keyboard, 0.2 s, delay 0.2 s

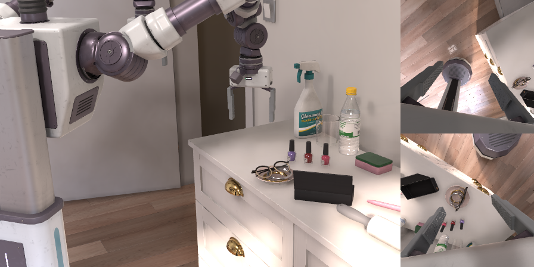R 123 484 1499, 0 100 0, -94 0 33, 104. L -185 381 1801, 0 100 0, 94 0 -34, 104. Camera 690, -1 33 94, 100 4 0

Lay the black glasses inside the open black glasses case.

R> d15 r1 s8 i1 q4 l1
